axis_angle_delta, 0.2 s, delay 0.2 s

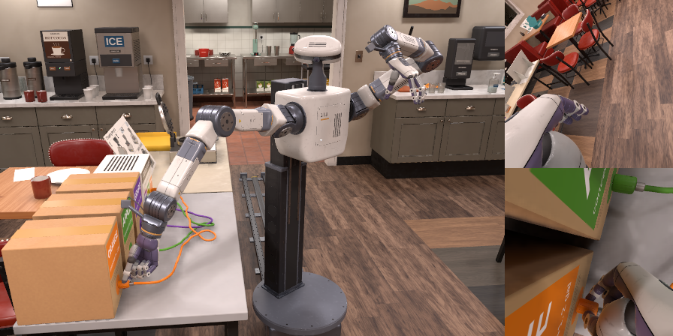R 222 -923 64, 31 -79 -52, -47 35 -81, 0, tips 11 45 120, 14 72 127, 7 45 62, -10 43 56, -22 42 51. L 398 52 473, 0 0 -100, -100 0 0, 96, tips 15 12 123, 21 -106 124, 4 -106 125, -13 -107 122, -28 -104 102. Base. Camera 1226 -1286 739, -73 59 -33, 63 78 0

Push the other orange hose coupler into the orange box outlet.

right position: -0.1 -0.5 0.2; rotation: -0.95 0.15 0.29 1.1; thumb: 0.9 2.5 -1.4; index: 1.0 -5.1 -2.4; middle: 0.0 0.0 0.1; ring: 0.0 0.0 0.0; little: 0.1 0.0 0.0
left position: -0.2 -0.1 0.1; rotation: 0.43 -0.90 0.02 0.1
base: 0.0 0.0 0.0
